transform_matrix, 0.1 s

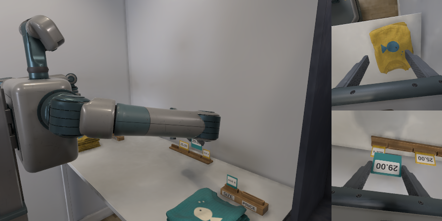R 778 -105 134, 71 1 -70, 0 100 0, 79. L 350 593 230, -1 -1 -100, -1 100 -1, 100. Base. Camera -114 -859 582, 64 73 -22, 75 -66 -2
right matrix: -0.703 -0.005 0.711 0.778 -0.001 1.000 0.006 -0.105 -0.711 0.004 -0.703 0.134; gripper: 0.079
left matrix: -1.000 -0.007 -0.007 0.350 -0.007 1.000 -0.005 0.593 0.007 -0.005 -1.000 0.230; gripper: 0.100
base: 0.000 0.000 0.000

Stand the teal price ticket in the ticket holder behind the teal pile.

right matrix: -0.705 -0.003 0.709 0.758 -0.001 1.000 0.004 -0.153 -0.709 0.002 -0.705 0.148; gripper: 0.076
left matrix: -1.000 -0.008 -0.007 0.350 -0.007 1.000 -0.005 0.593 0.007 -0.005 -1.000 0.230
